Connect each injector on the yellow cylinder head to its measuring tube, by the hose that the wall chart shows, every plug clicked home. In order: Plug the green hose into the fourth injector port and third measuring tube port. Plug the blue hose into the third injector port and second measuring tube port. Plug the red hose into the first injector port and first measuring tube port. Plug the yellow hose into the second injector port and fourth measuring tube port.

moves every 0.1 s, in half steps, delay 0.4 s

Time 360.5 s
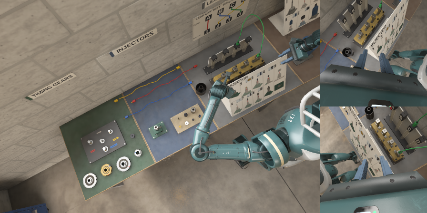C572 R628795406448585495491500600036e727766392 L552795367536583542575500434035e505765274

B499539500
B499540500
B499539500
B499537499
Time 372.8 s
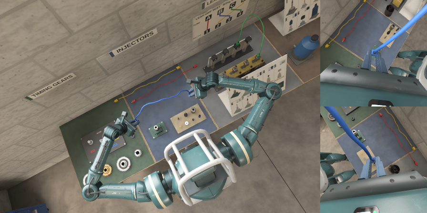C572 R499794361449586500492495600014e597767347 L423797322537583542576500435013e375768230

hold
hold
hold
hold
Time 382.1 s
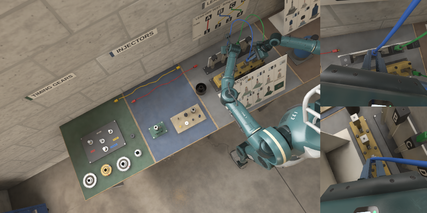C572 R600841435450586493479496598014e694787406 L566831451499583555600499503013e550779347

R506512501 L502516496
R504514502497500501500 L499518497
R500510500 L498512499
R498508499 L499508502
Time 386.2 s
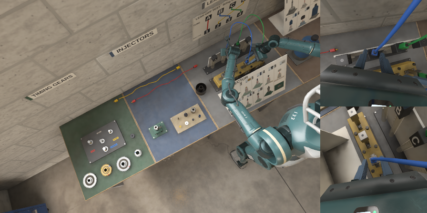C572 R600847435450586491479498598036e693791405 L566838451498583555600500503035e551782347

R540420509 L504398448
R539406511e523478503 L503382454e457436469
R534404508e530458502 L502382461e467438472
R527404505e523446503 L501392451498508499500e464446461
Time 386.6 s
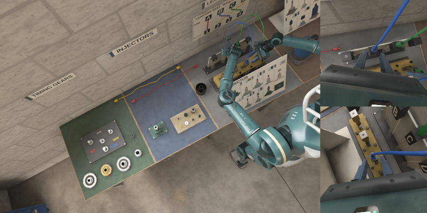C572 R604841436450586492479497598036e696788406 L566831446498583556600500503035e546779344

R522398505e517446502 L497410431498516499500e451460446
R520398497 L490444405500528500500e434478423
R522404489501502498500 L487478385500538500500
R531420471501504498500 L484498375498542499500
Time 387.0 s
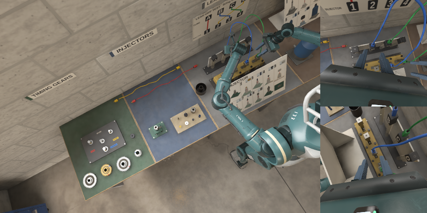C572 R612822438450586492479497598036e703781406 L566807437498583556600500503035e537767338

R538440452500506500500 L485502371499544497500
R549466435499508502500 L485502371499544497500
R555486423500510500500 L486500369500546500500
R555498420500510500500 L486500374500544500500e471514386
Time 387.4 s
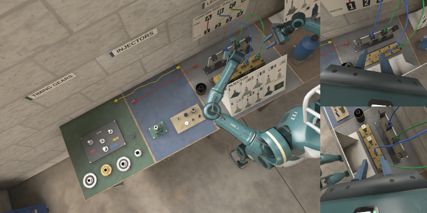C572 R616801436450586492480497598036e707771406 L564797416510583555598501482035e524762323

R553502424500510500500 L486502378498542499500e481510389
R544502437499508502500 L488502401498534499500e490506410
R533504454497506501500 L491502426498526499500
R516500477 L495500461
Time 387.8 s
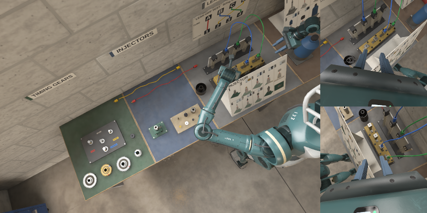C572 R626794422449586496486497599036e719768402 L560796390526583550588501452035e512766300

R505502491 L497502487498506499500
L500502500500502500500
hold
hold
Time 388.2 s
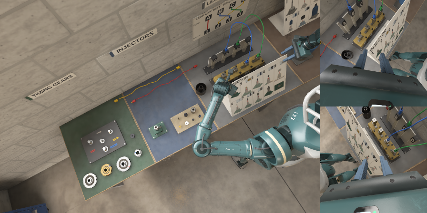C572 R633794410448586498492497600036e731768396 L557796372536583543577500436035e510768280

hold
B500502500
B499506500
B499511499
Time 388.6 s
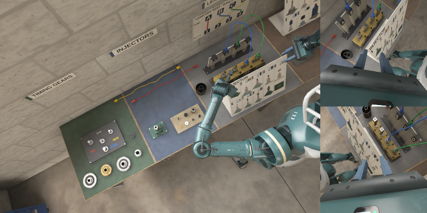C572 R634794409449586498492498600036e732768395 L557796370537583542575500434035e510768279

B499516499
B498520499
B497524499
B497528498
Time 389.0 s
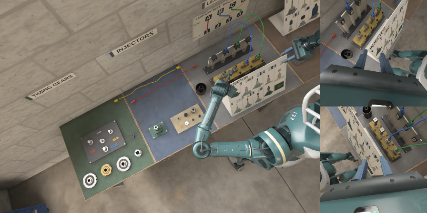C572 R633795408449586498492498600036e731768395 L556796370537583542575500434035e509768278

B497531498
B497533498
B497535498
B497537498
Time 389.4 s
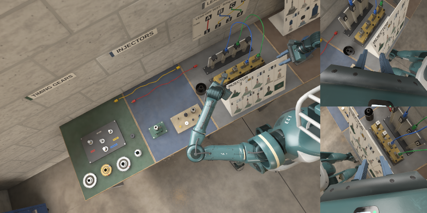C572 R626795404449586498492498600036e725768390 L549796365537583542575500434035e502768274

B496539498
L498500499 B496539498
B496539497
R502500501 B496539497
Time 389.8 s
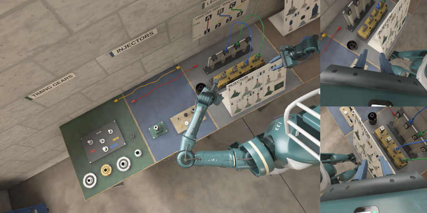C572 R614795396449586498493498600036e714768383 L537796358537583542574500433035e490768268

B496538498
B497537498
B497534498
B497532498
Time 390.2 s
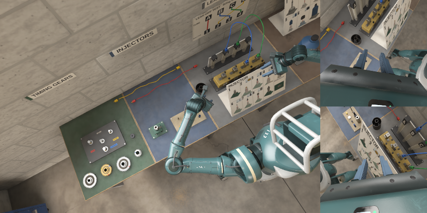C572 R601794388449586499493498600036e700768374 L524796350538583541574500433035e476768260

B497528498
B498526498
B498522499
B498517499
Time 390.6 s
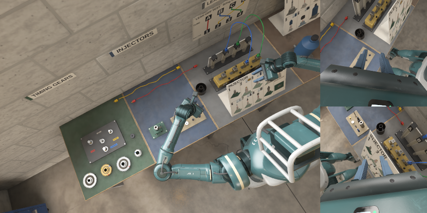C572 R589794380449586499494498600036e688768365 L511796343538583541574500432035e463768253

B499513499
B499508500
B500504500
B500502500
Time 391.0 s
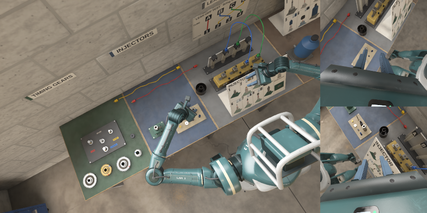C572 R580794375449586499494498600036e679768359 L502796338538583541573500432035e453768248

B501505499
B503510499
B504515499
B505519499
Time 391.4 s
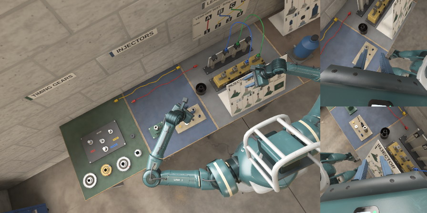C572 R578794373449586499495498600036e675768357 L500796337538583541573500432035e450768246

B506522499
B507526498
B508529498
B509532497
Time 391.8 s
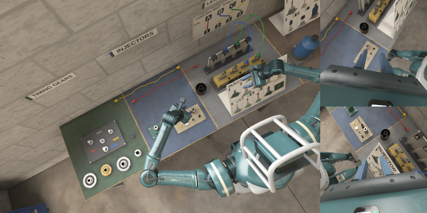C572 R574795372449586499495498600036e672768356 L496796336538583541573500432035e446768246

B510534497
B510537497
B511538497
B511539497
